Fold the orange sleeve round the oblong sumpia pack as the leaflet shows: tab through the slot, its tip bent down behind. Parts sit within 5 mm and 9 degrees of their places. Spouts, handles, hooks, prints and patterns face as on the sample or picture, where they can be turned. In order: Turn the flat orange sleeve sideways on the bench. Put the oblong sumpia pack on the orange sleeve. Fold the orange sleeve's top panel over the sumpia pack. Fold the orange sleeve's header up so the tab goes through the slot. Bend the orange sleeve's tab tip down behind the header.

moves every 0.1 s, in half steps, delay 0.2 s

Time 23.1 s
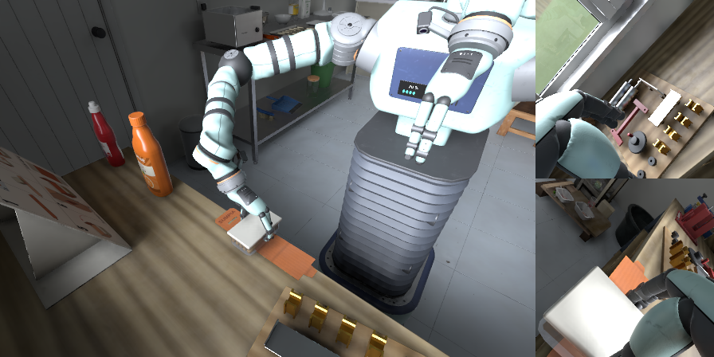C539 R491626360500600499576499435069t513497605i517581607m504576605e478560443 L554552335500600500560500580080t513510603i518411604m503410605e630514312

Rt500499500i500502500m500501500
Rt500499500i500502499m500502500
Rt500499500i500503499m500503500
Rt500496499i500508497m500507500
R502498501t500496499i500511495m500511500
Rt500496498i500514493
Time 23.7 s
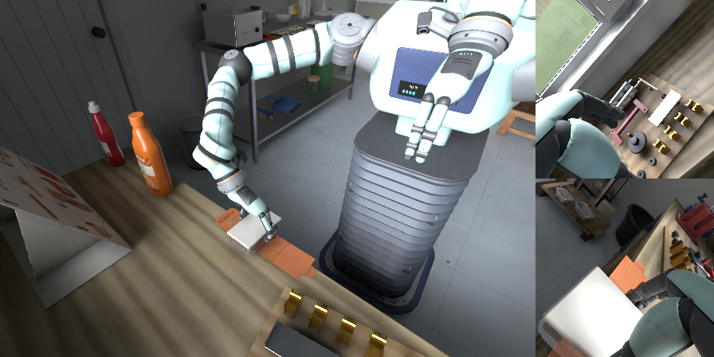C539 R491626360500600500576500435075t513493604i517582606m503579606e478560443 L554552335500600500560500580080t513510603i518411604m503410605e630514312

Rt500498499i501508496
Ri501503499
Ri501499501
Ri500498501
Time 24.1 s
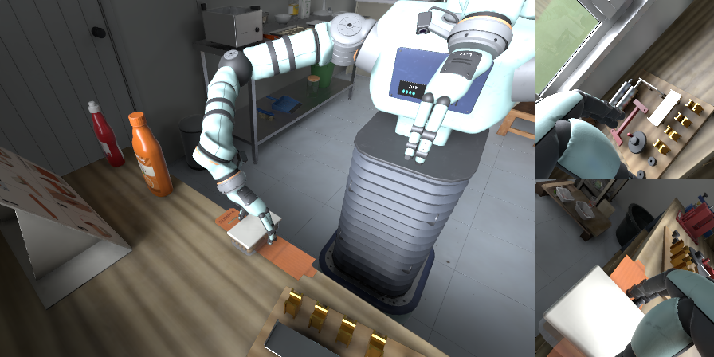C539 R491626360500600500576500435081t513489603i517592603m503589606e478560443 L554552335500600500560500580080t513510603i518411604m503410605e630514312

hold
hold
R502468501 L502518504497514501500
R499442506500502500500 L500538507495528501500
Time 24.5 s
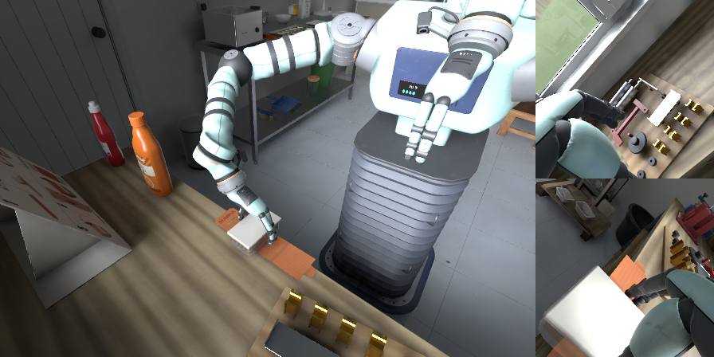C539 R491626360500600500576500435081t513489603i518590604m503589606e478560443 L554552335500600500560500580080t513510603i518411604m503410605e630514312

R486442529498510499500 L503546506495534501500
R470458557497518498500 L503546506495534501500
R457478579498524496500 L500546509495534501500
R448492590496526495500 L500546509495534501500
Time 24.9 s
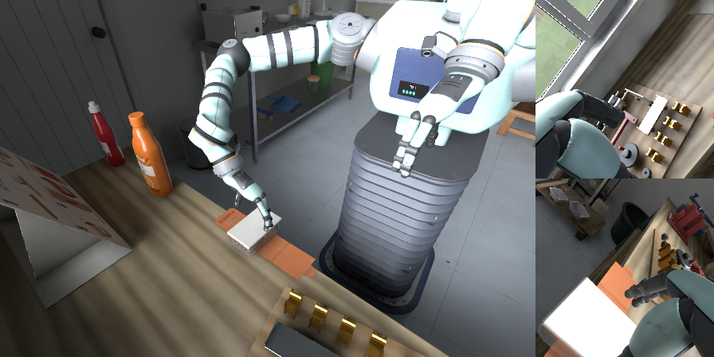C539 R488616364500600499573499431081t513489603i518589604m503589606e477555447 L554561336499600496575503566080t513510603i518411604m503410605e631522309

R445498595496528495500e510468587 L500548507495534501500
R445500595496530495500e516464581 L501552505495534501500
R446500594496530495500e519466571 L503556506495534501500
R450498587497526498500 L503558506495532501500
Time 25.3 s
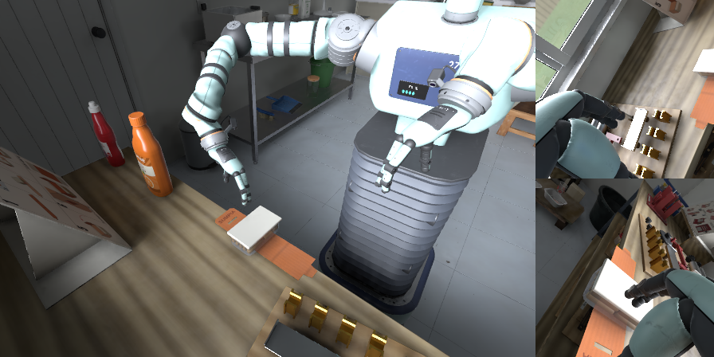C539 R477615384503600495557494418081t513489603i518589604m503589606e478548468 L553572337497600492590506544080t513510603i518411604m503410605e634536305

R469498554498516499500 L500564507495532501500
R491498520 L500570507493534500500
R501498503 L501578505493534500500
L501582505495534501500
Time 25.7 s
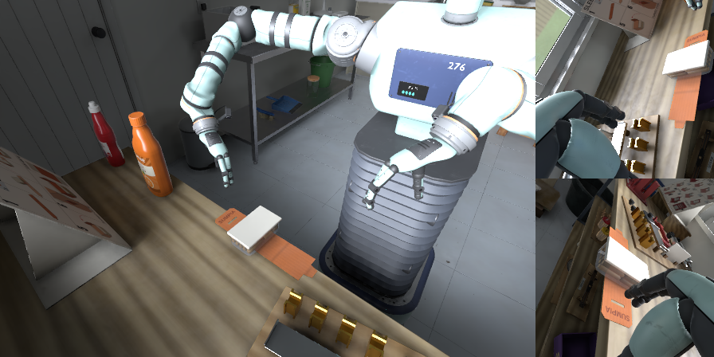C539 R468615399504600492543491410081t513489603i518589604m503589606e482541481 L553586339494599489598508520080t513510603i518411604m503410605e638552305

R503496499 L501588505495534501500
L503594506495534501500
L503596506495534501500
L501590505495530501500
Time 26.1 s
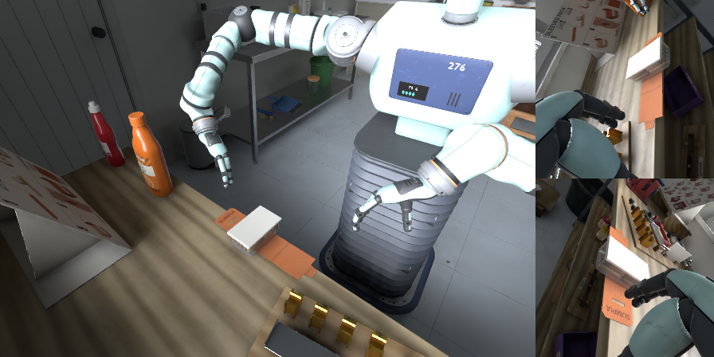C539 R468616399504600492543491410081t513489603i518589604m503589606e482541481 L552605340491599486599509493080t513510603i518411604m503410605e643567307

L502554504496518502500
hold
hold
L502496501500500500500
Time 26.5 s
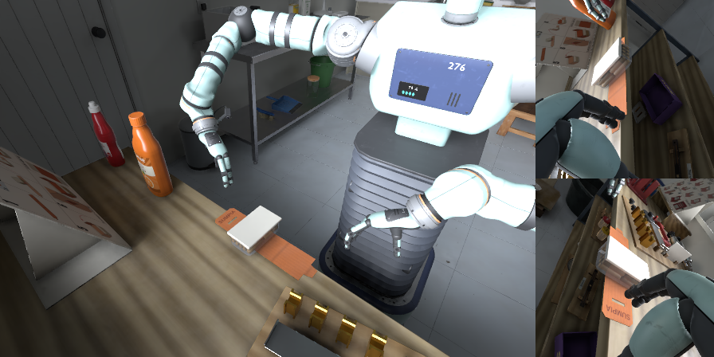C539 R468616399504600492543491410081t513489603i518589604m503589606e482541481 L552621341487598485597509475080t513510603i518411604m503410605e647576310

hold
Rt500501501
Rt506504502i500503499m500501500
Rt531523501i501508497m500508498
Rt548549489i503521488m500519495 L502496501
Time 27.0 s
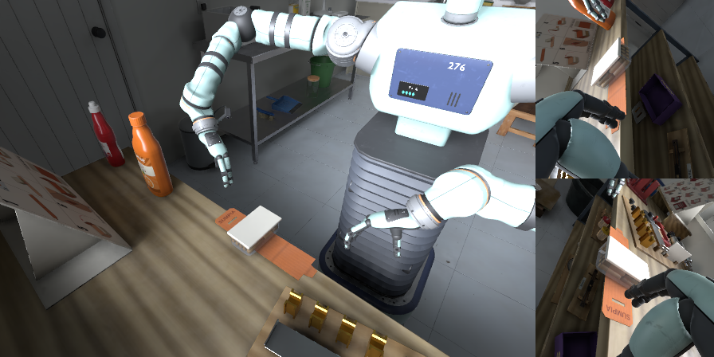C539 R468616399504600492543491410081t513489603i518589604m503589606e482541481 L552621341487598485596509475080t513510603i518411604m503410605e647576311

Rt543570472i504525483m500531487
Rt511576460i504523481m500527486
Rt488557466i502514486m500519486
Ri501506493m501510491
